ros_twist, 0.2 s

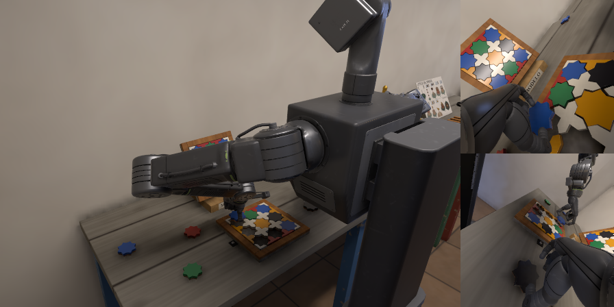R 307 -241 40, 0 1 -100, 15 99 1, 32, tips 13 8 91, 13 70 92, 6 37 62, -8 34 55, -18 33 50. L 386 60 47, 0 0 -100, -92 39 0, 27, tips 13 -13 91, 13 -67 92, 6 -38 53, -9 -35 47, -18 -35 43. Base. Camera -315 619 695, 73 -55 -41, -60 -80 0

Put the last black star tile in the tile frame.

right_twist: {linear: {x: 0.001, y: 0.010, z: -0.073}, angular: {x: -0.04, y: -0.01, z: 0.00}}
right_gripper: {position: 0.035}
right_thumb: {thumb_x: 0.005, thumb_y: -0.009, thumb_z: 0.010}
right_index: {index_x: 0.000, index_y: 0.007, index_z: 0.010}
right_middle: {middle_x: 0.000, middle_y: 0.000, middle_z: 0.000}
right_ring: {ring_x: 0.000, ring_y: 0.000, ring_z: 0.000}
right_little: {little_x: 0.000, little_y: 0.000, little_z: 0.000}
left_twist: {linear: {x: 0.003, y: -0.002, z: -0.053}, angular: {x: -0.22, y: -0.02, z: -0.13}}
left_gripper: {position: 0.012}
left_thumb: {thumb_x: 0.000, thumb_y: 0.000, thumb_z: 0.000}
left_index: {index_x: 0.000, index_y: 0.000, index_z: 0.000}
left_middle: {middle_x: 0.000, middle_y: 0.000, middle_z: 0.000}
left_ring: {ring_x: 0.000, ring_y: 0.000, ring_z: 0.000}
left_little: {little_x: 0.000, little_y: 0.000, little_z: 0.000}
cmd_vel: {linear: {x: 0.000, y: 0.000}, angular: {z: 0.00}}
